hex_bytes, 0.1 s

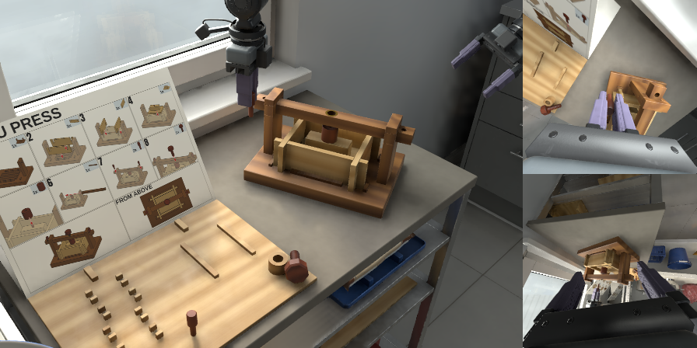R 491 557 1122, -71 66 -22, 52 29 -80, 94. L -20 537 975, 0 100 0, 38 0 93, 15. Base. Camera 756, 1 60 80, 100 -2 0

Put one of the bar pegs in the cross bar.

80080080080080080000081F9167A47FC7FC82AFEA800800800
